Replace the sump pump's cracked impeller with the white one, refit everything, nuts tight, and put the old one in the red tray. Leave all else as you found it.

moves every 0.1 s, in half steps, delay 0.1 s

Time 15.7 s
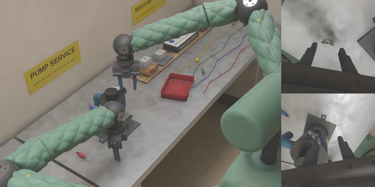C538 R470752589500600500600500498047e593661582 L458789530500600501510499600054e392706426

R515498546
R493498546
R477498538
R466496511
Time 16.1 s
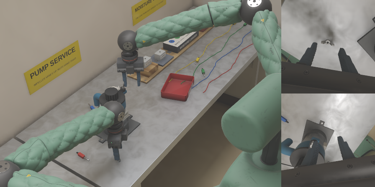C538 R473751597500600499600500498046e596664584 L458789531499600501510499600054e392706426

R465496485
R474496462e457502491
R490496451
R511496449
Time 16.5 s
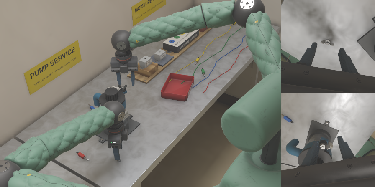C538 R467752597500600500600500498046e590664583 L458789531499600501510499600054e392706427

R529494461
R538494488
R539496514
R530498536
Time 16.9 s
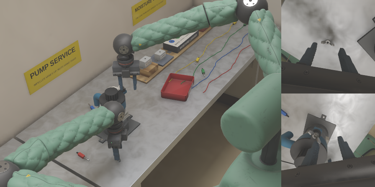C538 R470751589500600500600500498047e593661582 L458789530500600501510499600054e392706426

R513498547
R490500546
R476498536
R464498508
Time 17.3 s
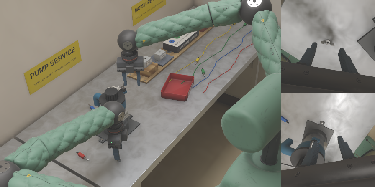C538 R473751598500600499600500498046e596664584 L458789531499600501510499600054e392706426

R464496486e448508492
R465498485
R471498493
R482500488
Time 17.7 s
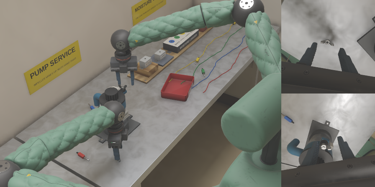C538 R466751598500600500600500498046e589664583 L458789531499600501510499600054e392706427

R494500477
R501498480
R503496491
hold
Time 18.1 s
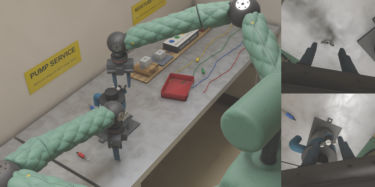C538 R463752595500600500600500498046e586664582 L458789531500600501510499600054e392706426

hold
hold
hold
R504498499500502500500
R503498501500502500460
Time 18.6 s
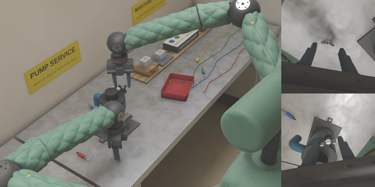C538 R463752595500600500600500498046e586664582 L458789531500600501510499600054e392706426

R502498499500502500460
R502498499500502500460
R503498498500500500460
R502498499500492500500
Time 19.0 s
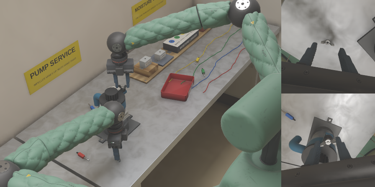C538 R463752595500600500600500496037e586664582 L458789531500600501510499600054e392706426

R502496499500458500500
R502496499500422500500
R502496499500400500500e494544519
R503496498501396502500
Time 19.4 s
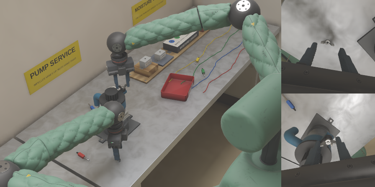C538 R463752595500600500595500533037e587667583 L458789531500600501510499600054e392706426

R502496499501394502500
R502494499500396500500e491542516
R502494499498396501500
R503494498498404501500
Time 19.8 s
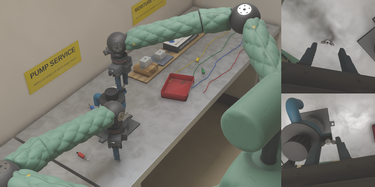C538 R463751595500600500546500589037e588673587 L458789531500600501510499600054e392706426

R504496499500438500500e487526506
R502492499
R502492499500496500500
hold
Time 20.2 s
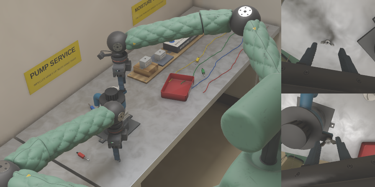C538 R463751595500600500511500599037e589676588 L458789531500600501510499600054e392706426

hold
hold
hold
R502476499 L503478501500500500503
R503458505 L503456501500500500507
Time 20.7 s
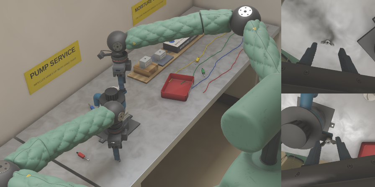C538 R463751595500600499511501599037e589676588 L458789531500600501510499600054e392706426

R514460531 L502426503
R525482561 L501406509498500501505e507464507
R531514583 L501394519e512456514
R533540589 L501394529500500500504e515454519
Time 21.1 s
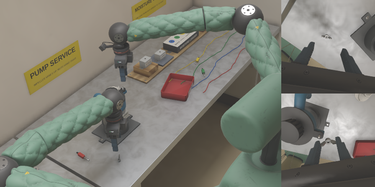C538 R466745603500600499511501599037e591675588 L458773532499600500510500600066e393700426

R530560586 L497398541
R526564577 L495402552500500500505
R525574568e489552515 L493412563
R523582562 L493422578500500500503
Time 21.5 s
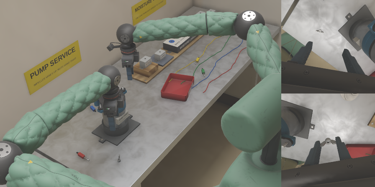C538 R471758621500600499511501599037e594683592 L457753541500600500510500600075e396691429

R519590548 L491440589
R515598539 L490452597e539486585
R510598525 L487466601
R507596517 L489472603
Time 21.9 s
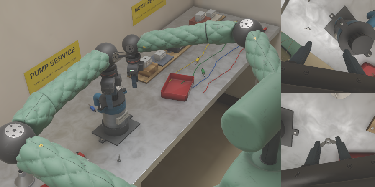C538 R475777631500600499511501599037e595693595 L455741560500600500510500600078e402685443

R505586507 L489496593
R501566502e474542501 L491520575
R501544497 L492538545
R499526496500500500517 L497544517e509530530
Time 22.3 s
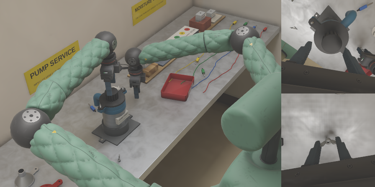C538 R476795633500600499511501599037e593702596 L453742579500600500510500600078e410686458

R499512496 L499542498
R499498496 L502534496501500502460
R501486497 L501522497500500500460
R500468500 L499506498500500500460
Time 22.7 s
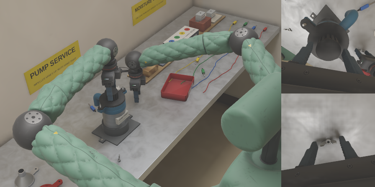C538 R476797632500600499511501599054e592704596 L453751580499600500510500600061e410690460

R500456500 L499498498500500500460
R501456497 L499498498500500500490
R501470497 L499498498500500500490
L499498498500500500490
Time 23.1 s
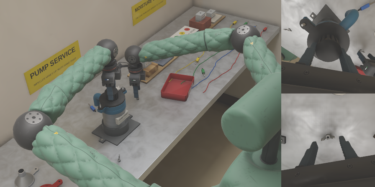C538 R476790633500600499511501599054e593701596 L453751580499600500510500600055e410691460

hold
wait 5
R497496495
hold
R498496497
